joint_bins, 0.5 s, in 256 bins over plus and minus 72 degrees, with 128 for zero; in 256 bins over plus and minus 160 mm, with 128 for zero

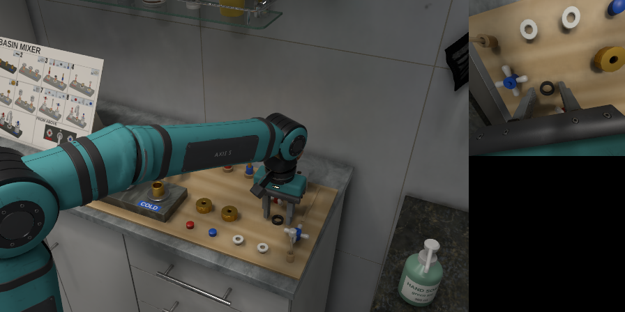R joints 38 0 108 0 71 -24, 519 -361 29, 0 -1 -100, 24 97 -1, 45. Base. Camera -285 -425 779, 80 17 -58, 20 -98 -1

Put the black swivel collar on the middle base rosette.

128 128 128 129 127 127 12 128 128 128
